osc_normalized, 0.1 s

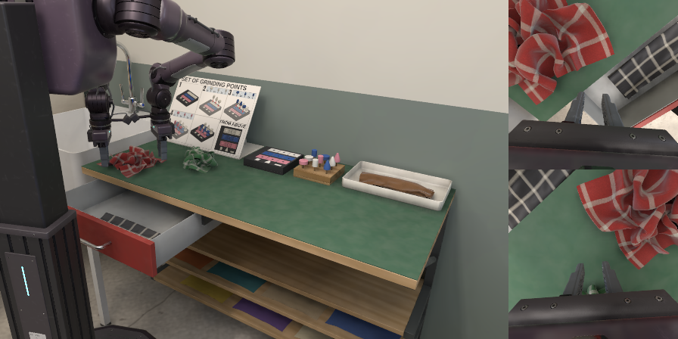R 450 -95 883, 0 0 -100, 79 61 0, 29. L 359 77 875, 0 0 -100, -92 -39 0, 28. Base. Camera -856 -659 1404, 91 16 -38, 18 -98 2

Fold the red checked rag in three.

[0.040, 0.019, 0.012, -0.003, -0.006, 0.098, 0.47, -0.010, -0.036, 0.008, 0.001, 0.001, 0.063, 0.49, 0.000, 0.000, 0.000]
